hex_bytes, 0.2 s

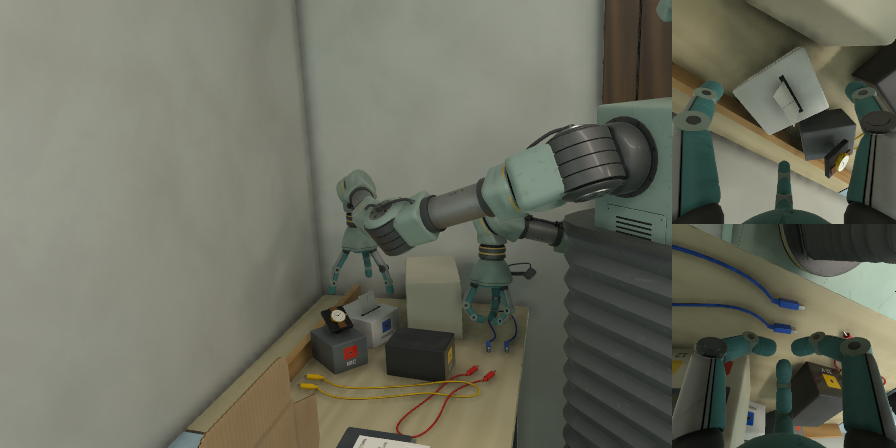R 309 559 1230, -8 99 -12, -48 -15 -87, 20, tips 0 -18 132, 15 9 133, -16 9 133. L 29 484 1351, 0 100 0, 74 0 -67, 142, tips 0 81 146, 70 -40 147, -70 -40 147. Base. Camera 625, -2 24 97, 100 8 0

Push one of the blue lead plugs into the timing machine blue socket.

7E47EB8517F68177F4DC3800800800800800800800800800800800800800800800000800800800800800800800800800800800800
